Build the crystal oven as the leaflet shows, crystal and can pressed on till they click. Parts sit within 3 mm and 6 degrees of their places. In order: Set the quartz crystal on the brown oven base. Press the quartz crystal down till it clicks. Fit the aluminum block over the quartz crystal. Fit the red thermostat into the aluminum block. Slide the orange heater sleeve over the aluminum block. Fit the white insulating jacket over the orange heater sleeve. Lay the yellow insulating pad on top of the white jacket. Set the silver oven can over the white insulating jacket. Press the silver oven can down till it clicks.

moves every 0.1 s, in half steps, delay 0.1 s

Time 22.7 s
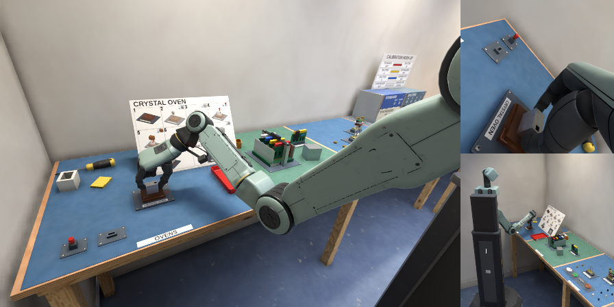C527 R438609395473595512414482452023t519525649i520581650m509553578r487551570e534586348

R500496500t500497500i499503500
R500478500t500494500i499508500m500499503r500499503
R500458498t501496500i500508500m500500507r500498506
R496444494t501499500i500505500m499500507r500499506
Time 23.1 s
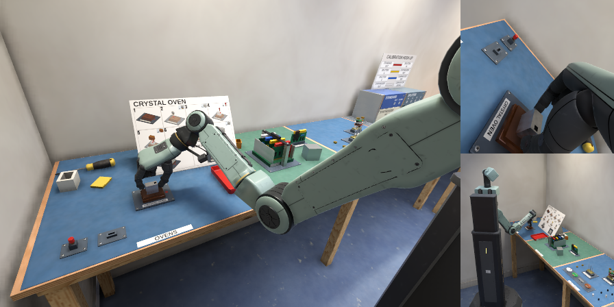C527 R438607395473595512414482452028t519522649i519586650m509553579r487550571e533586349

R490442488500496502500m499500507r500499506
R477450465504490502500
R464462441508484504500
R450476422510480504500m500500502r500500501
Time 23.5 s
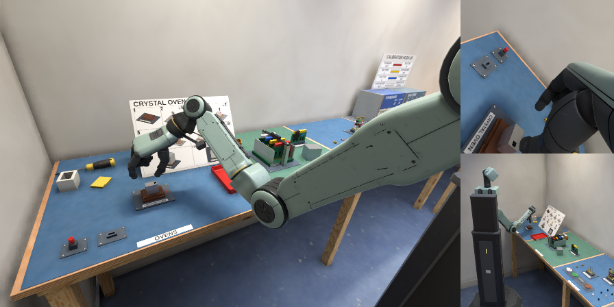C527 R435594390471595513417482447031t519521649i520591650m508552588r487548579e528584349

R443486410510478502500
R439496406508476502500
R439504408506476502500
R441510412504476500500
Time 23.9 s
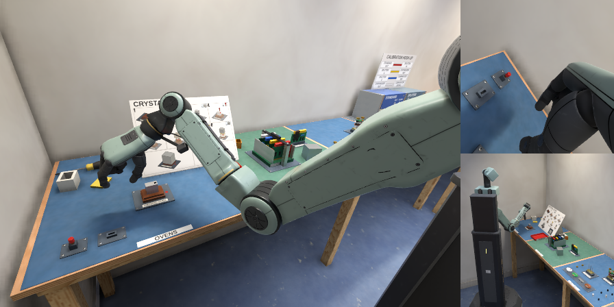C527 R424591373467593515426484434031t519521649i520591650m508552589r487548579e523583344

R443514414504476498500
R448518424506480496500
R456522435506484496500
R466528447506486496500
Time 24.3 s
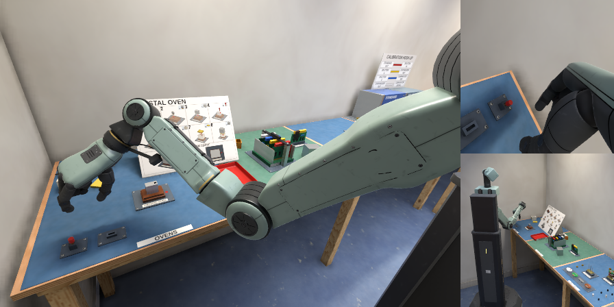C527 R411594354466593513438489422031t520521649i520591650m508552589r487548579e514579338

R473530459504490496500
R481528473502494498500
R490526486502496500500
R498520494
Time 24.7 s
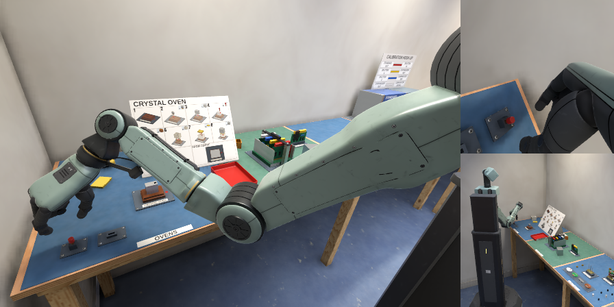C527 R404601344468594514445493417031t520521649i520591650m508552589r487548579e510577334

R500512498
R500506500
hold
hold
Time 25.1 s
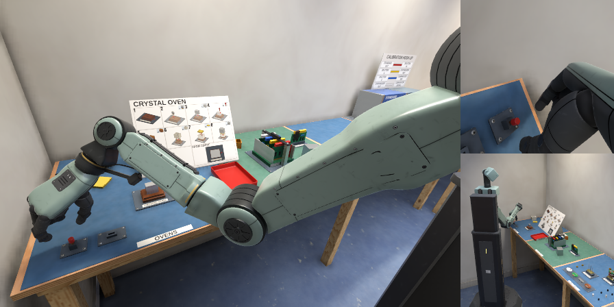C527 R404604344468594514445494417031t520521649i520591650m508552589r487548579e510578333

hold
R508512494t500504500i500496500
R516526488t500506500i500494500
R512530490t500506500i500494500
R504526496500498500500t500505500i500494500
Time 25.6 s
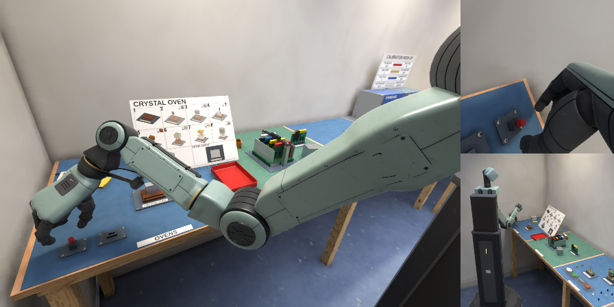C527 R406607342468594514445494417026t520524649i520588650m508552589r487548579e512580332

R500518500t500505500i501494500
R500510500t500505500i501494500
Rt500505500i501494500
Rt500505500i500494500
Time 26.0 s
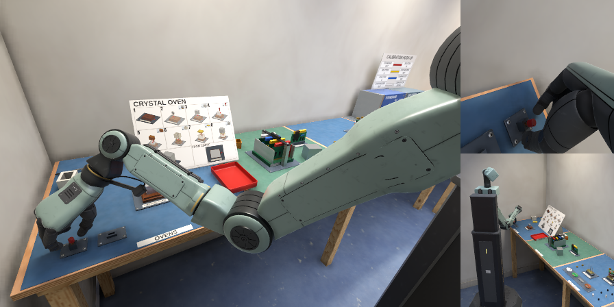C527 R406611342468594514446494416016t520531649i521580650m508552589r487548579e514581332

R500500500t500505500i500494500
Rt499505500i500494500
Rt500506500i501494500
Rt500506500i501494500
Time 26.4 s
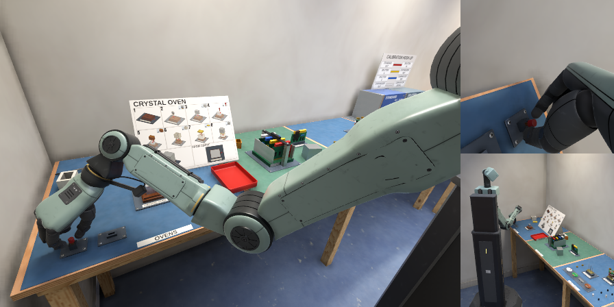C527 R406611342468594514446494416007t520537649i521573651m508552590r487548579e514581332

Rt500506500i501494500
Rt500502499i500497499
Rt500505498i500494498m500500499r500500499
Rt501509497i501491497m500500496r500500496
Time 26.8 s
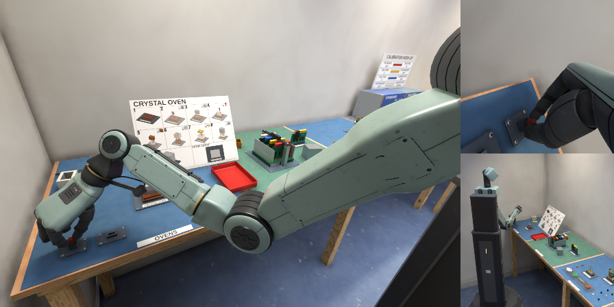C527 R406611342468594514446494416000t519541650i522569651m508552590r487548579e514581332

hold
Rm500500496r500500496
Rm500500496r500500497
Rm500500496r500500497
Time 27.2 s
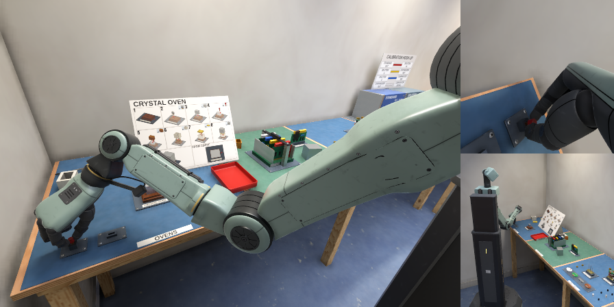C527 R406611342468594514446494416000t520541649i522568651m508552585r487548575e514581332

Rm500500496r500501497
hold
Rm500500496r500501497
hold
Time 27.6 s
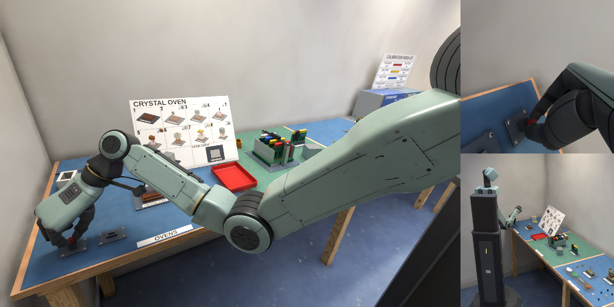C527 R406611342468594514446494416000t520541649i522568651m508552580r487549571e514581332

R500496500m500501497r500501497
R500480500
R502460502
R508450510498502500500m500501499r500501499
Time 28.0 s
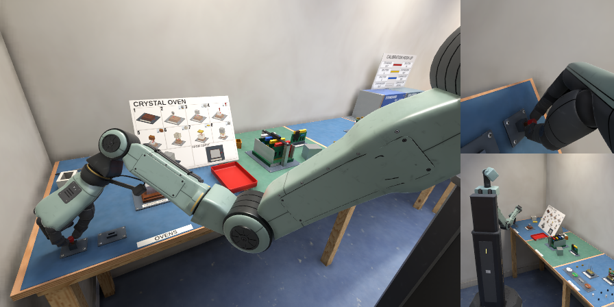C527 R406609342468594514446494416000t520541649i522568651m508553577r487550568e513581332

R515446522498504502500
R531448547498506502500
R546452569496508504500
R555460586496510504500
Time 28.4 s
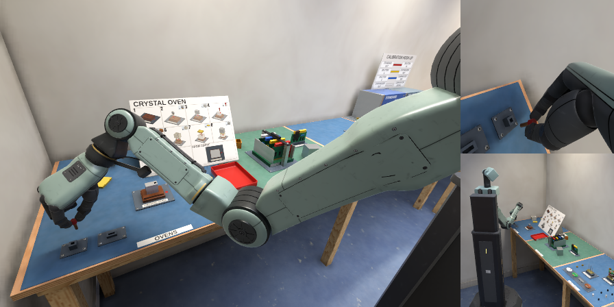C527 R410598347467593514444492418000t520541649i522568651m508554576r487551567e513580335

R559470592496510502500
R559478594498512500500
R559484594500514498500
R557490590502512496500
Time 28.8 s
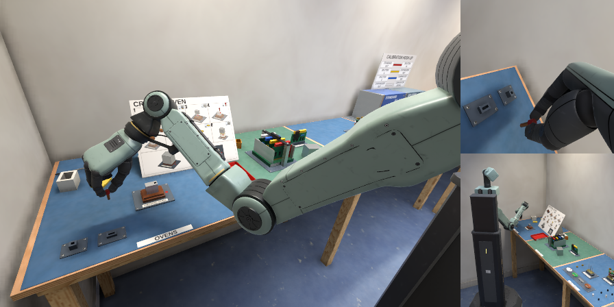C527 R423590367466593514437488423000t520541649i522568651m508554576r487551567e520581344

R553496586502512494500
R548502575502512494500
R542508565502510494500
R532516553502508494500
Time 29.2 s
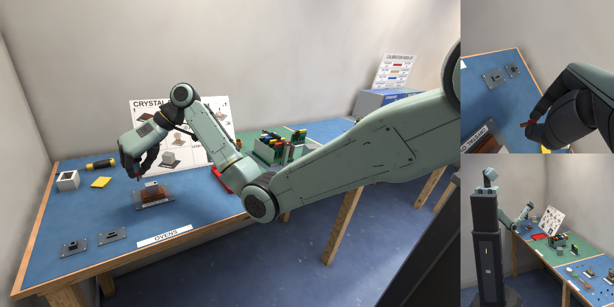C527 R435589386470594517430491429000t520541649i522568651m508554576r487551567e525580351

R525520541502506496500
R517524527502504496500
R510524514502502498500
R504518506
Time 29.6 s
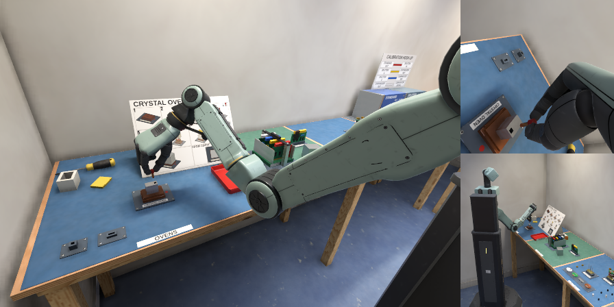C527 R441594396474594520427494432000t520541649i522568651m508554576r487551567e528580354

R500512500
hold
hold
hold
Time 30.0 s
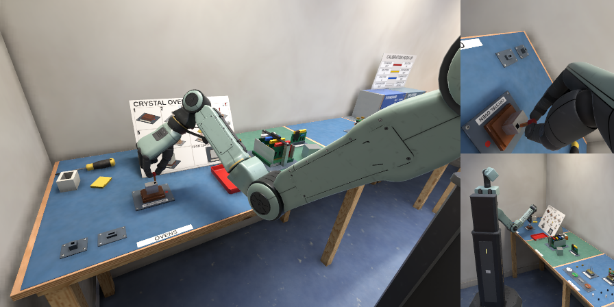C527 R441597396474594520426494433000t520541649i522568651m508554576r487551567e528581354

R502500502
R502502502496502500500
R500504502494502502500
R500504500
R500504500
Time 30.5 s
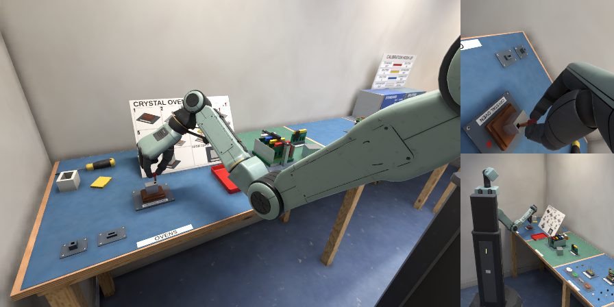C527 R441597397474595518426492433000t520541649i522568651m508554576r487551567e529581354

R500504498
R500506498
R500508500
R500510500
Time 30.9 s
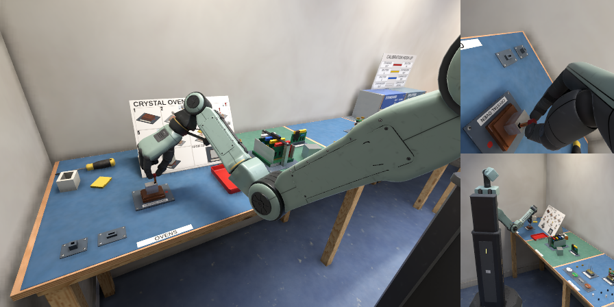C527 R441598397473595518426492433000t520541649i522568651m508554576r487551567e529581354

R500510500
R500510500
R500510500
R500508500
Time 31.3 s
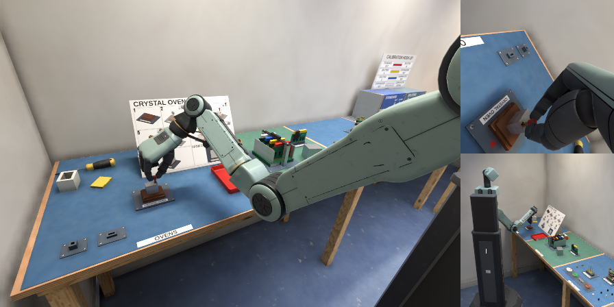C527 R441601397474595518426492433000t520541649i522568651m508554576r487551567e530582353

R500508500
R500506500
hold
hold
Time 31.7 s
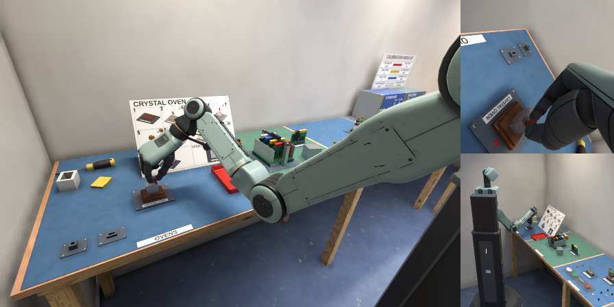C527 R441602397473595518426492433000t520541649i522568651m508554576r487551567e530582353

R500502498t501507498i501493498
Rt500502499i500498499
Rt500499500i500501500
hold
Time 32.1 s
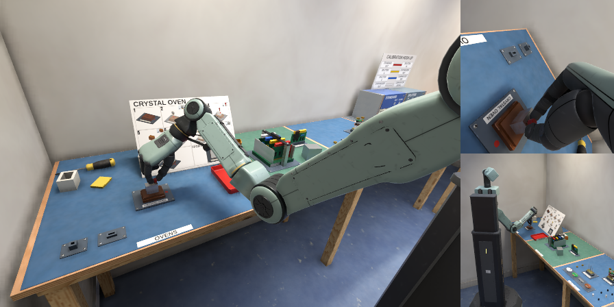C527 R441603397473595518426492433001t520541649i522568651m508554576r487551567e530583353

Rt500499500i500501500
R500498500t500499500i500501500
R500488500t500497500i499503500
R500474500t500494500i499508500m500499503r500499504
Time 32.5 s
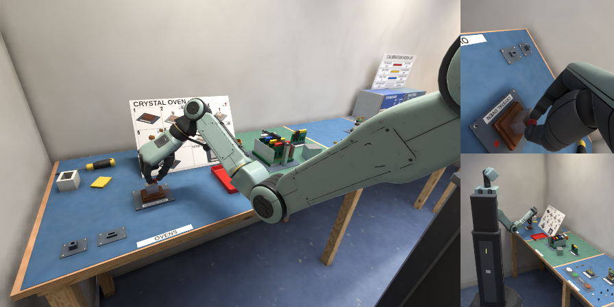C527 R441602397473595518426492433004t519539649i522569651m508554576r487551567e530583353

R500468500m500499504r500498506
R500470500t500497500m500499509r500499506
R500482500t500501500m500500506r500499507
Rt500501500m500501505r500499506
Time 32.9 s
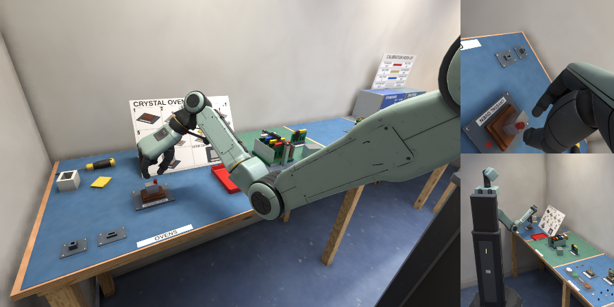C527 R441596397473595518426492433012t519534649i521577651m508553581r487550573e529581354

Rm500500503r500499505
Rm500500503
Rm500499504
Rt500495501i500507501m500499507
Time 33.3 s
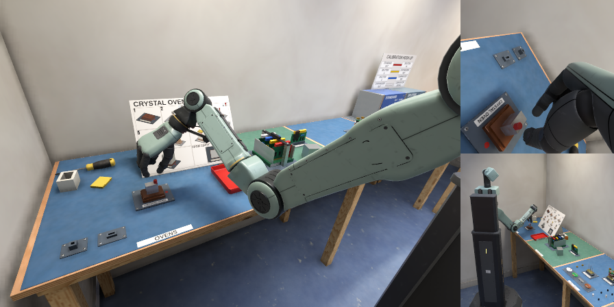C527 R441596397473595518426492433011t519535649i521578651m508553587r487548579e529581354

Rt500481502i501522502m499506527
Rt500465501i504535501m497533551
Rt500461498i508536498m497556551
Rt500472496i507524496m499560529
